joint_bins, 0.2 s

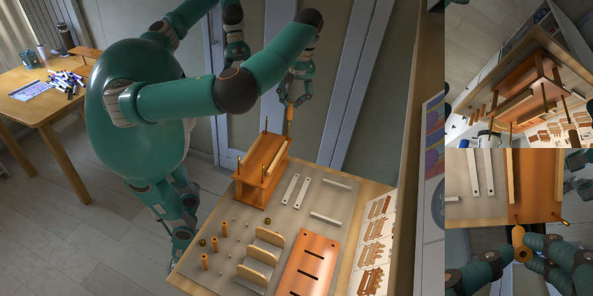R joints 108 50 -74 83 -70 98 84, 482 -108 269, -5 3 -100, -90 43 5, 6, tips 0 -12 144, 12 12 146, -12 12 146. L joints 112 71 -80 133 -72 53 97, 328 34 249, 12 -48 -87, 98 20 3, 126, tips 0 75 145, 12 -74 147, -12 -74 147. Torso joints 483. Base. Camera 323 -867 753, -6 75 -66, 100 4 -5

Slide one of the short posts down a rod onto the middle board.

127 126 127 128 127 127 129 0 128 128 128 128 128 128 128 128 128 127 129 128 128 128 128 127 255 128 128 128 128 128 128 128 128 128 128 128 128 128
